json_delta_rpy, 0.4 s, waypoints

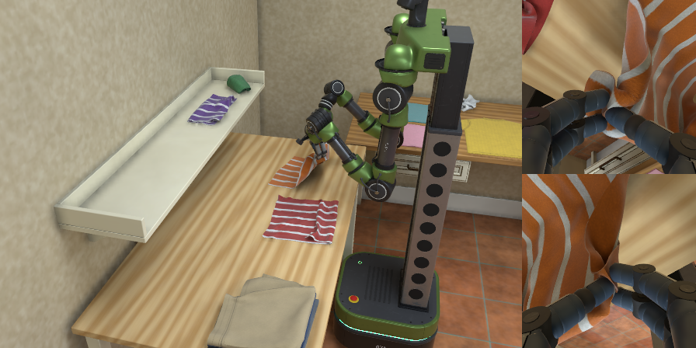R 356 -96 155, -14 24 -96, -64 -77 -10, 0, tips 0 -5 142, 12 8 145, -12 7 145. L 357 66 172, -14 -24 -96, 62 -78 10, 0, tips 0 6 141, 12 -8 144, -12 -8 144. Base. Camera 60 1904 1182, 25 -82 -51, -96 -27 -2

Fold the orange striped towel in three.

{"right": {"position": {"x": 0.1, "y": 0.1, "z": 26.8}, "thumb": {"thumb_x": 0.0, "thumb_y": 15.1, "thumb_z": -8.4}, "index": {"index_x": 0.0, "index_y": -14.0, "index_z": -6.5}, "middle": {"middle_x": 0.0, "middle_y": -14.9, "middle_z": -7.0}}, "left": {"position": {"x": 0.3, "y": -0.8, "z": 26.4}, "rotation": {"roll": -0.1, "pitch": -0.1, "yaw": 0.0}, "thumb": {"thumb_x": 0.0, "thumb_y": -14.4, "thumb_z": -8.0}, "index": {"index_x": 0.0, "index_y": 12.9, "index_z": -5.9}, "middle": {"middle_x": 0.0, "middle_y": 12.7, "middle_z": -5.8}}}
